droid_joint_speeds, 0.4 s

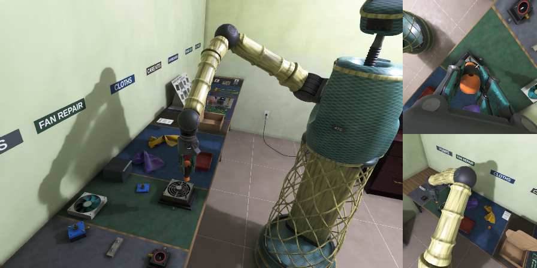R joints 129 41 22 95 -57 -53 148, 776 -414 239, 1 0 -100, 84 -54 0, 31. Torso joints 819. Base. Camera 1353 160 858, -66 -58 -48, -68 73 6

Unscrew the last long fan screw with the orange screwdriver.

[-0.03, 0.00, 0.01, 0.00, -0.01, 0.02, -0.07, 1.00, 0.000, 0.000, 0.000, 0.000]
